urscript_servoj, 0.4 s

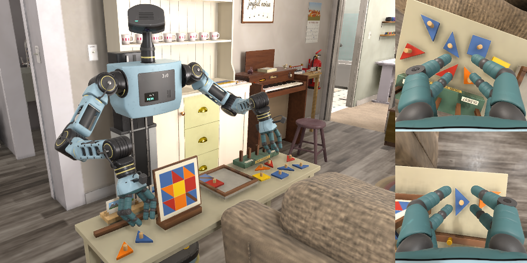R joints 20 44 -8 93 44 -78 94, 566 -397 859, 46 2 -89, 6 -100 1, 30, tips 19 -23 131, 19 23 131, -19 23 131, -19 -23 131. L joints 25 45 -22 107 -143 94 -47, 529 320 881, 37 11 -92, 28 -96 0, 31, tips 19 24 131, 19 -23 131, -19 -23 131, -19 23 131. Torso joints 679. Base. Camera 1298 -841 1407, -70 64 -31, 68 74 0
servoj([0.3464, 0.7689, -0.1421, 1.6217, 0.7654, -1.3680, 1.6482]) # right
rq_move(186) # right
set_thumb([0.019, -0.023, 0.131]) # right
set_index([0.019, 0.023, 0.131]) # right
set_middle([-0.019, 0.023, 0.131]) # right
set_ring([-0.019, -0.023, 0.131]) # right
servoj([0.4432, 0.7773, -0.3814, 1.8759, -2.4987, 1.6385, -0.8239]) # left
rq_move(185) # left
set_thumb([0.019, 0.024, 0.131]) # left
set_index([0.019, -0.023, 0.131]) # left
set_middle([-0.019, -0.023, 0.131]) # left
set_ring([-0.019, 0.023, 0.131]) # left
set_torso([0.679])
set_base([0.000, 0.000, 0.0000])

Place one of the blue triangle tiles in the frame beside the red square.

servoj([0.4279, 0.7247, -0.2067, 1.4890, 0.7662, -1.3828, 1.5916]) # right
servoj([0.4838, 0.8133, -0.3878, 1.7691, -2.4975, 1.6557, -0.6765]) # left
rq_move(186) # left
set_thumb([0.019, 0.023, 0.131]) # left
set_index([0.019, -0.024, 0.131]) # left
set_base([0.000, 0.000, 0.0002])
